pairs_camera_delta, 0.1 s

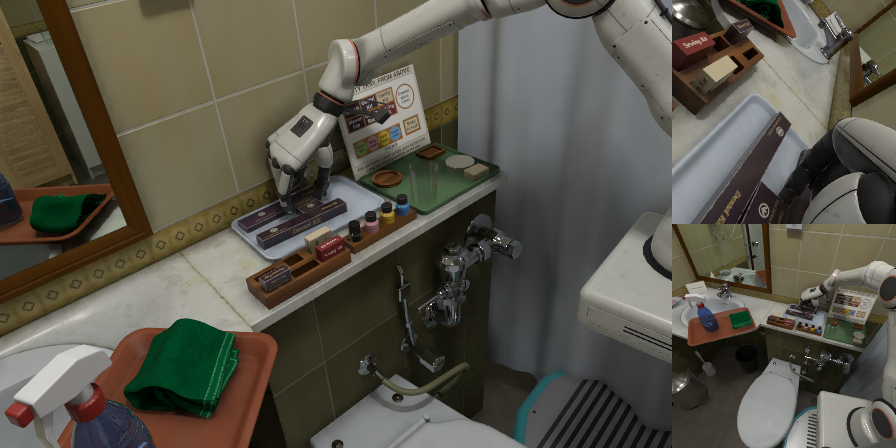R -67 -49 1093, -1 73 68, -79 41 -46, 26, tips 22 33 176, 22 98 178, 9 61 96, -14 57 86, -30 57 78. Base. Camera 577, -12 -83 -55

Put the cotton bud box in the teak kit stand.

position x=+0 y=+0 z=+0 grip=-14 thumb thumb_x=+0 thumb_y=+11 thumb_z=-2 index index_x=+1 index_y=-11 index_z=-2 middle middle_x=+0 middle_y=+0 middle_z=-3 ring ring_x=+0 ring_y=+1 ring_z=-3 little little_x=+0 little_y=+1 little_z=-2 | base forward=+0 left=+0 turn_left=+0.0
